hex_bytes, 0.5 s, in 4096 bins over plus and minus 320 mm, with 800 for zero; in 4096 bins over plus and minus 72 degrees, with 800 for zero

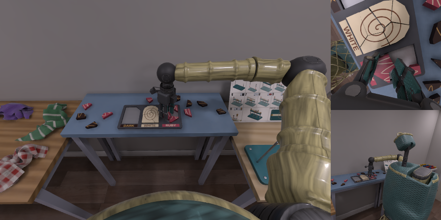R 6 515 519, 0 100 0, 58 0 82, 43. Head -16 44. Camera 566, 0 69 72, 100 0 0

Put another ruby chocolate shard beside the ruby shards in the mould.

7F87EE82C800800800A7A800800
